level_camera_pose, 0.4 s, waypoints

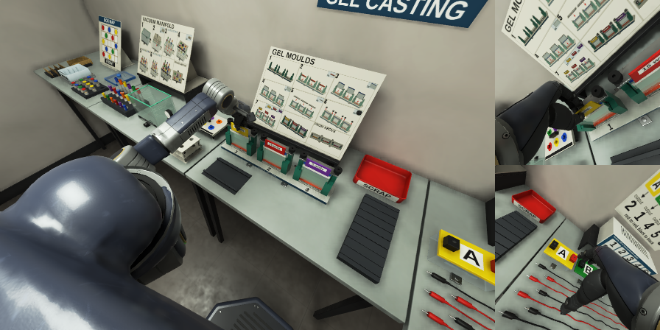R 540 413 40, 0 100 0, 60 0 80, 96, tips 15 -12 123, 21 106 124, 4 106 125, -13 107 122, -28 104 102. L -32 483 622, -14 98 15, -58 5 -82, 0, tips 15 -39 124, 24 -53 125, 6 -53 126, -10 -43 56, -22 -41 51. Base. Head 37 49. Camera 616, 0 75 66, 100 0 0
R635603260500600500560500580096t500500500i500500500m500500500r500500500l500500500 L492621405486598515442505418000t500500500i500500500m500500500r500500500l500500500 B500500500 E500500

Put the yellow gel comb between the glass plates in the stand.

L492622406485598514442502418000t501486495i498508497m499507496
